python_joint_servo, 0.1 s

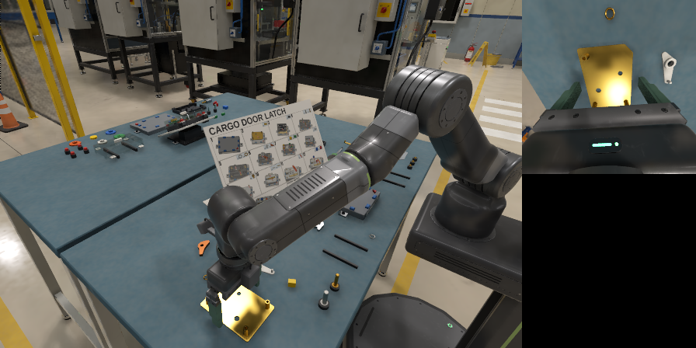R joints -66 65 45 0 70 66, 400 608 24, 0 0 -100, 1 -100 0, 107. Torso joints 487. Base. Camera 141 887 553, 51 -69 -52, -80 -60 2
arm.servo_j([-1.153, 1.131, 0.777, 0.002, 1.230, 1.144])
arm.gripper.move(0.107)
torso.move(0.487)
base.move(0.000, 0.000, 0.000)

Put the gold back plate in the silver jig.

arm.servo_j([-1.155, 1.148, 0.779, 0.002, 1.213, 1.146])
